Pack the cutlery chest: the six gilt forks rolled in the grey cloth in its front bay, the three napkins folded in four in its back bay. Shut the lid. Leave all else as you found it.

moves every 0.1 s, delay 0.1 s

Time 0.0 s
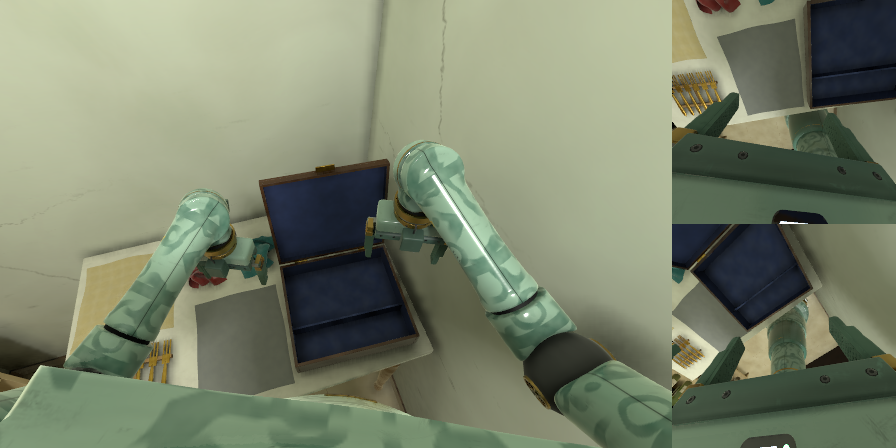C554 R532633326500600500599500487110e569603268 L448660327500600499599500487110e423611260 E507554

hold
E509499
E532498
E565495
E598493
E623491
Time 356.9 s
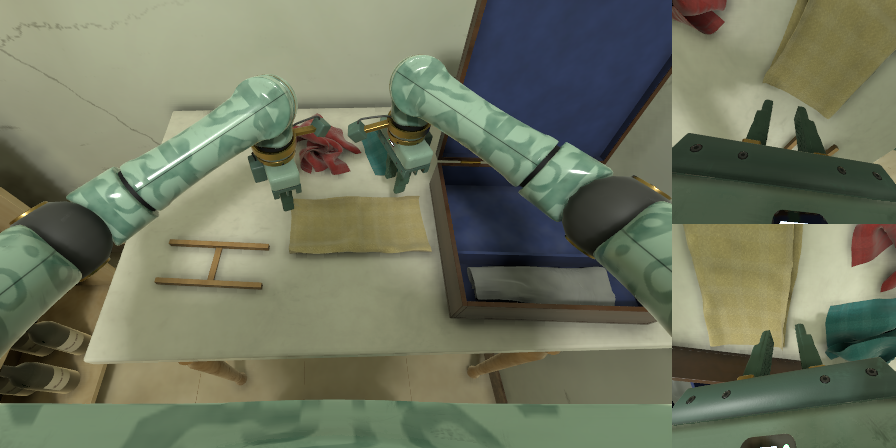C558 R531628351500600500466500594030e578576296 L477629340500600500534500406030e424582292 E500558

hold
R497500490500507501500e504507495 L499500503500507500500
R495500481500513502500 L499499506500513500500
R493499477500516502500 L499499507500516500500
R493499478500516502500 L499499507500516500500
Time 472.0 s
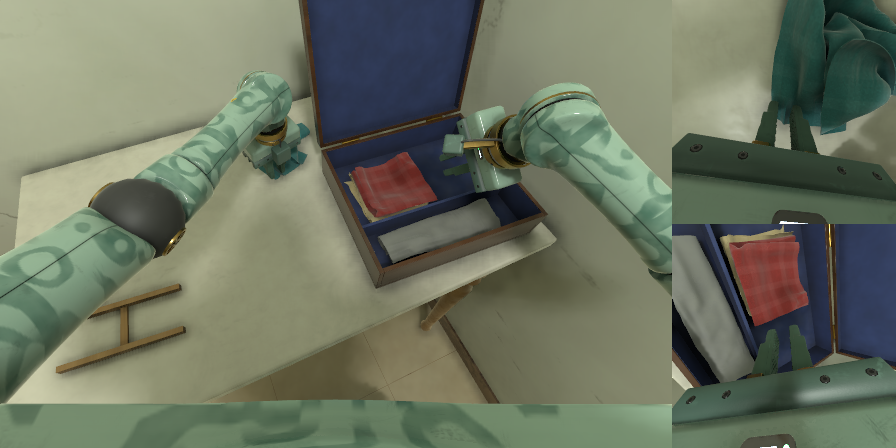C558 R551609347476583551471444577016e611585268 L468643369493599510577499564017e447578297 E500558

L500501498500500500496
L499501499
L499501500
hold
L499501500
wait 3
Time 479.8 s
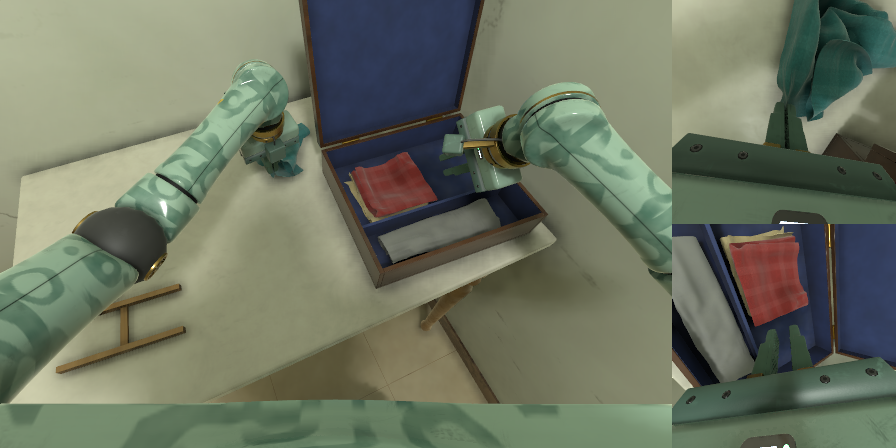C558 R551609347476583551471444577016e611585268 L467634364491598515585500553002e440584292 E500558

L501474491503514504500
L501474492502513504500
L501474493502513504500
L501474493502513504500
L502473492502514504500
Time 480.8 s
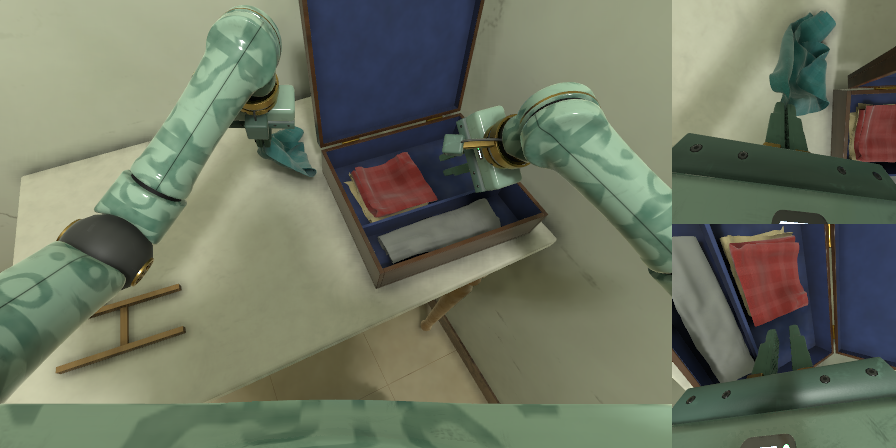C558 R551609347476583551471444577016e611585268 L469606357488595529599510506002e434585291 E500558

L502471494502510507500e480472516
L502471495502510507500e479466517
L502471495503510507500e480463515
L502470495503510507500e482460514
L503469495502510507500e485459513
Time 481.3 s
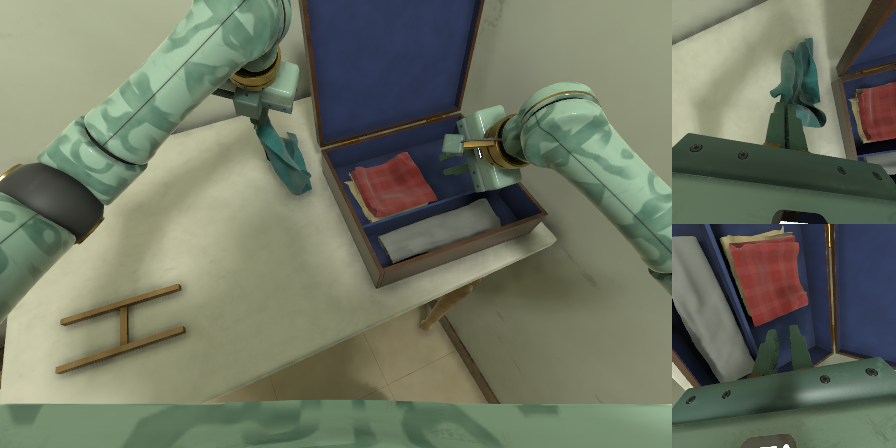C558 R551609347476583551471444577016e611585268 L470591354483591537597523488002e424570299 E500558

L503470495502510506500e488459511
L503469496502510506500e490459508
L503468496503510507500e493458506
L504468495503510507500e495458504
L505468496503510507500e496461502
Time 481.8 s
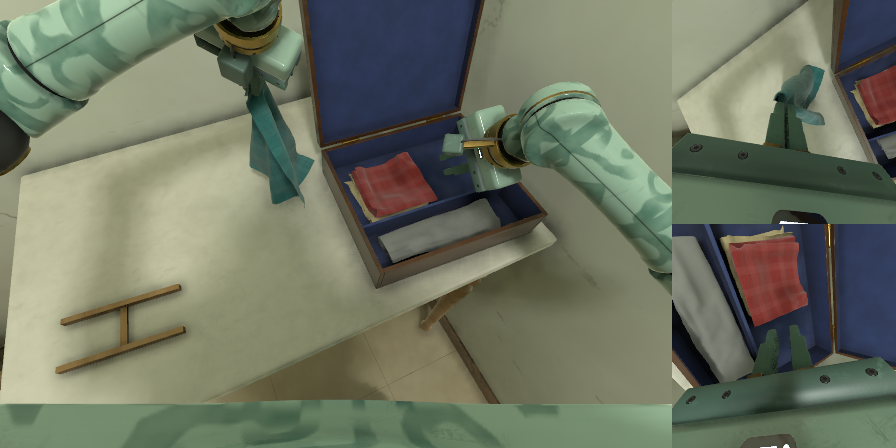C558 R551609347476583551471444577016e611585268 L472574352479587546589536471002e418548304 E500558

L505468497503511507500e499464501
L504470497502510506500e499467499
L502480498501506504500
hold
hold
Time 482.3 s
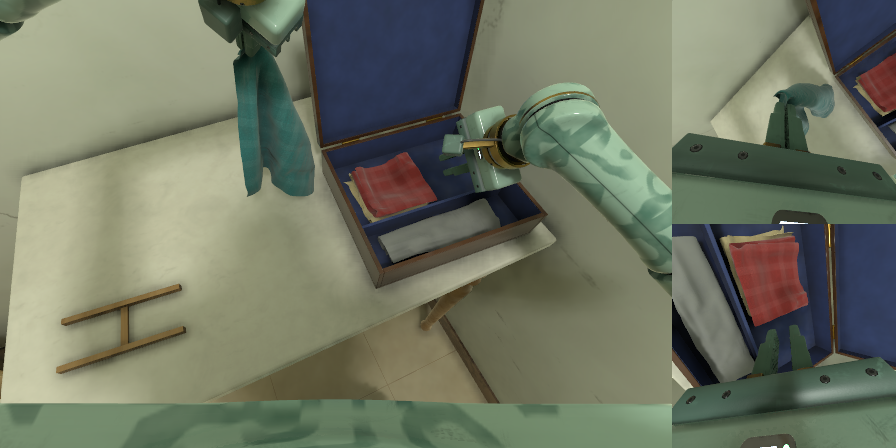C558 R551609347476583551471444577016e611585268 L474559351479582553578547459002e417531305 E500558

L500500500
hold
hold
hold
hold
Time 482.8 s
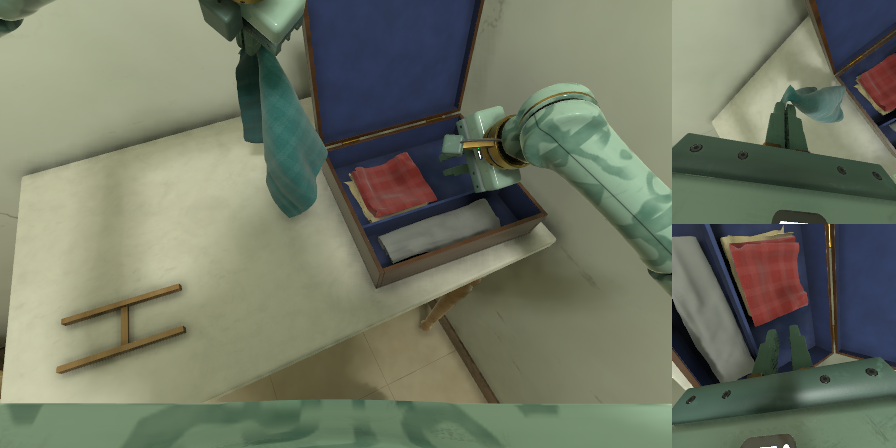C558 R551609347476583551471444577016e611585268 L474559351478582553578547459002e418530305 E500558

hold
hold
hold
hold
hold
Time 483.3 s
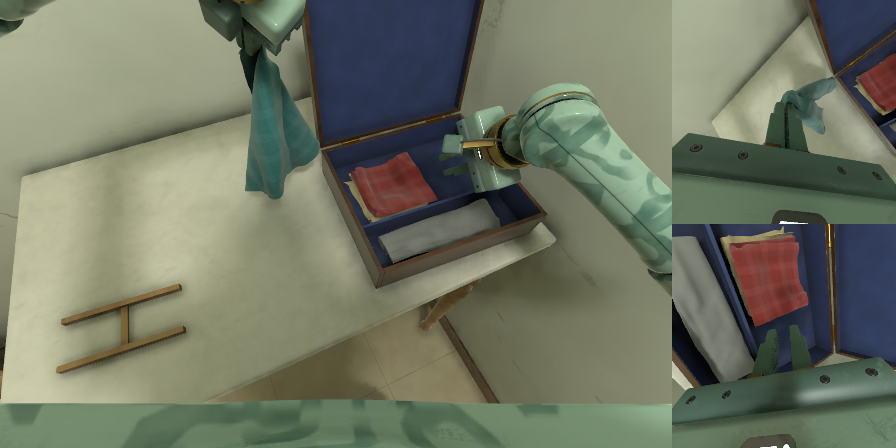C558 R551609347476583551471444577016e611585268 L474559351478582553578547459002e418530305 E500558

hold
hold
hold
hold
hold
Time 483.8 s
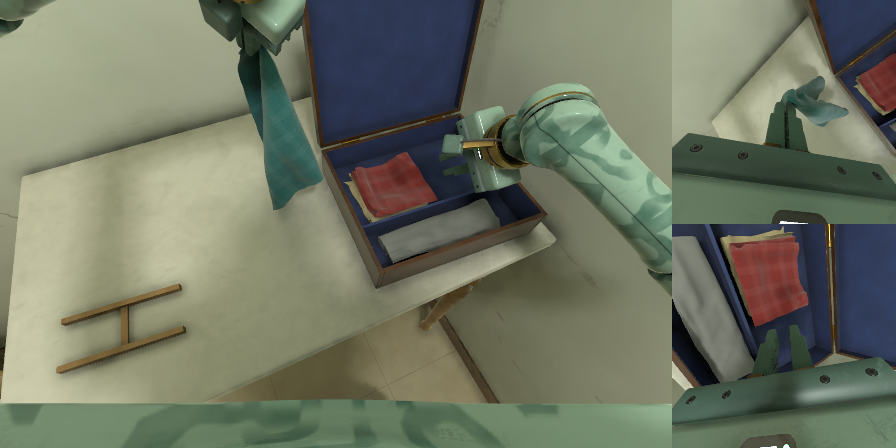C558 R551609347476583551471444577016e611585268 L474559351478582553578547459002e418530304 E500558

hold
hold
hold
hold
hold
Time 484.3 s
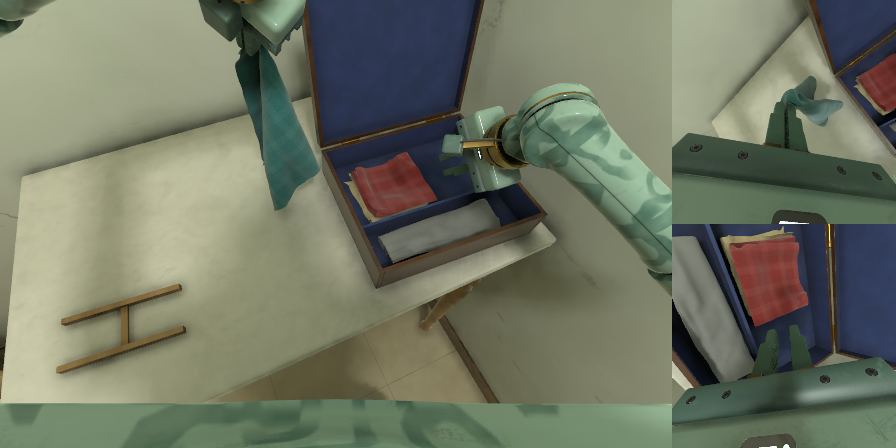C558 R551609347476583551471444577016e611585268 L474559351478582553578547459002e418530304 E500558

hold
hold
hold
hold
hold
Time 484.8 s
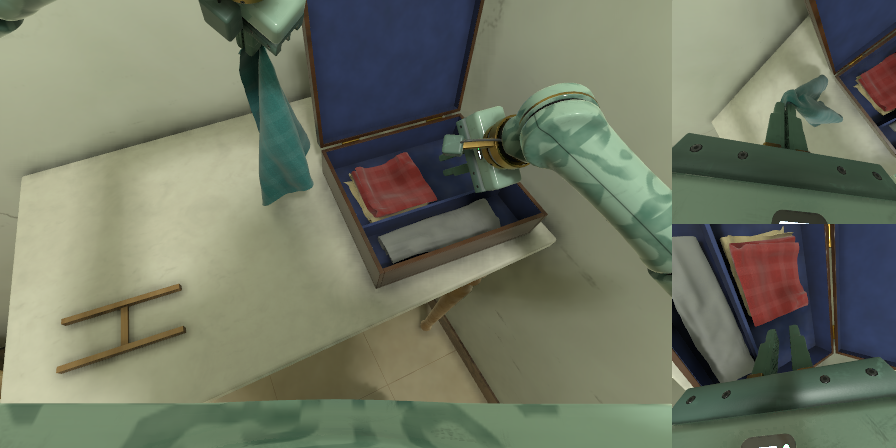C558 R551609347476583551471444577016e611585268 L474559351478582553578547459002e418530304 E500558

hold
hold
hold
hold
hold
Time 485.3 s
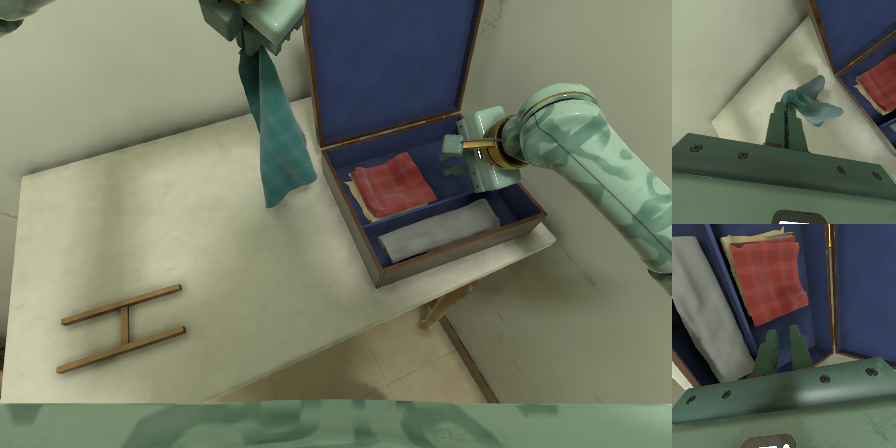C558 R551609347476583551471444577016e611585268 L474559351478582553578547459002e418530304 E500558

hold
hold
hold
hold
hold
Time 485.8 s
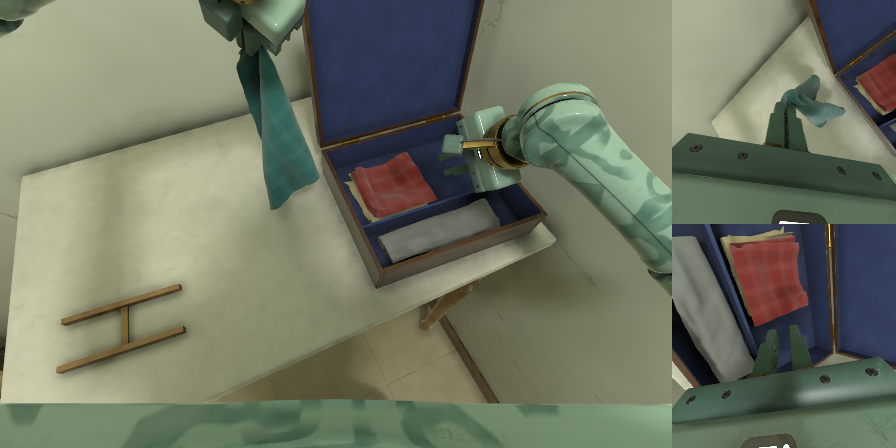C558 R551609347476583551471444577016e611585268 L474559351478582553578547459002e418530304 E500558

hold
hold
hold
hold
hold
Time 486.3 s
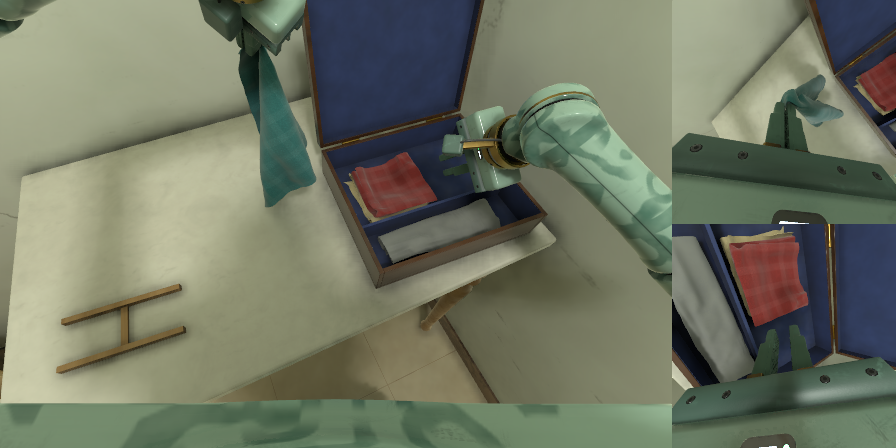C558 R551609347476583551471444577016e611585268 L474559351478582553578547459002e418530304 E500558

hold
hold
hold
hold
hold
hold
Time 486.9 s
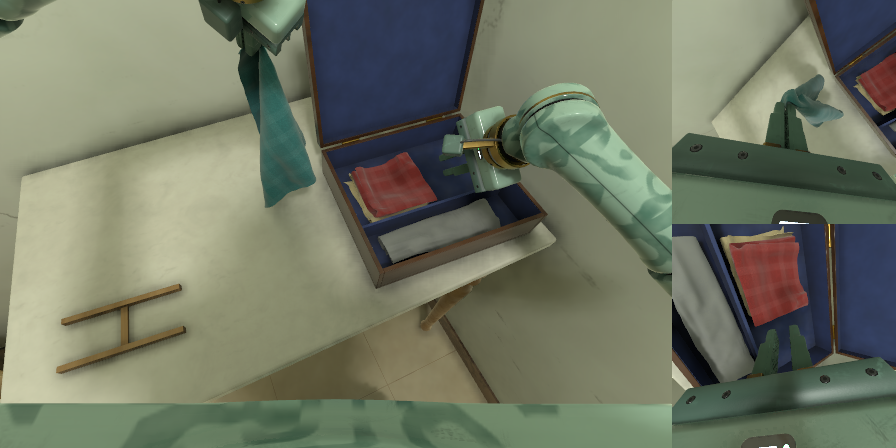C558 R551609347476583551471444577016e611585268 L474559351478582553578547459002e418530304 E500558

hold
hold
hold
hold
hold
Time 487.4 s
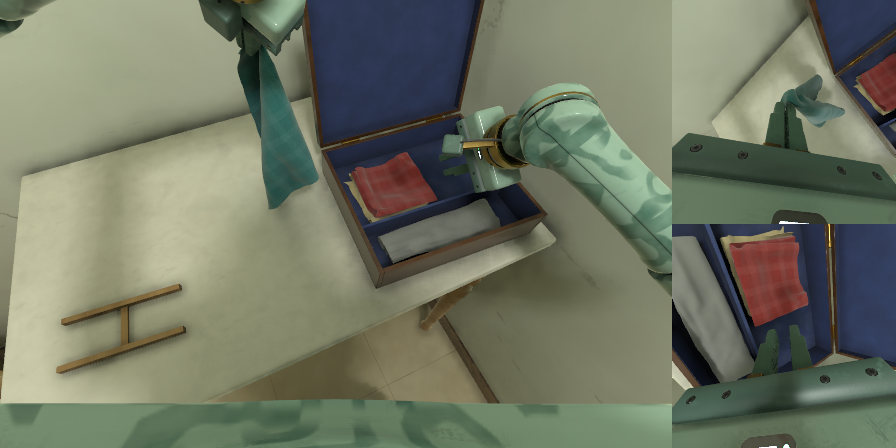C558 R551609347476583551471444577016e611585268 L474559351478582553578547459002e418530304 E500558

hold
B500500503
B500500513
B500500528
B500500544
B500500557
B500500566
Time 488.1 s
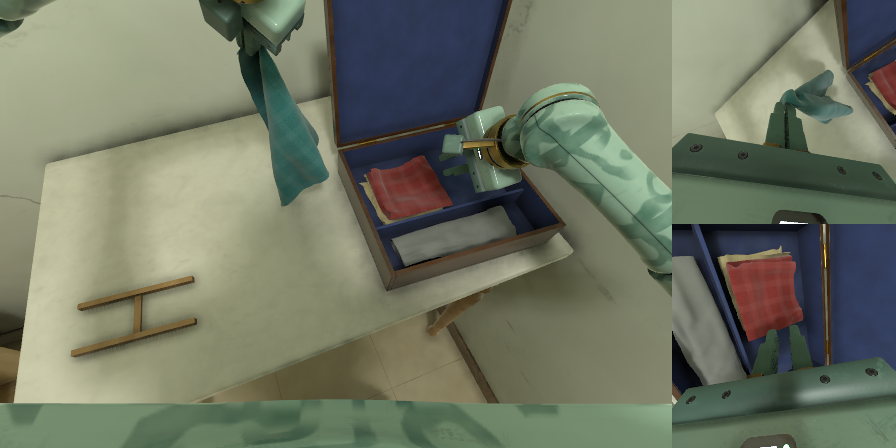C558 R551609347475583551471444577016e611585268 L474559351478582553578547459002e417530304 E500558

B500500569
B500500567
B500500560
B500500549
B500500534
